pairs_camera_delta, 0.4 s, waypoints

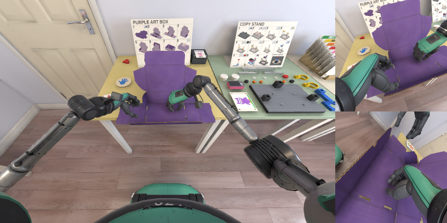R 42 -13 640, 2 52 85, -100 -2 3, 14, tips 15 32 124, 21 61 125, 4 61 126, -12 62 122, -27 64 110. L -143 -8 530, 47 48 74, 3 83 -56, 50, tips 15 -15 125, 21 -79 125, 4 -79 125, -12 -80 122, -27 -81 110. Base. Head 0 45. Camera 1279, 0 -61 -79

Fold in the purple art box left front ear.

R: position x=+0 y=+8 z=+11 rotation rx=-0.2 ry=+0.8 rz=-0.4 grip=+11 thumb thumb_x=+1 thumb_y=+0 thumb_z=+0 index index_x=+1 index_y=+23 index_z=+4 middle middle_x=+0 middle_y=+0 middle_z=-1 ring ring_x=+0 ring_y=+0 ring_z=+0 little little_x=+0 little_y=+0 little_z=+0 | L: position x=-35 y=+56 z=-33 rotation rx=+1.8 ry=+10.6 rz=+14.6 grip=+1 thumb thumb_x=+0 thumb_y=+0 thumb_z=+0 middle middle_x=+0 middle_y=+0 middle_z=+0 | base forward=+0 left=+0 turn_left=+0.0
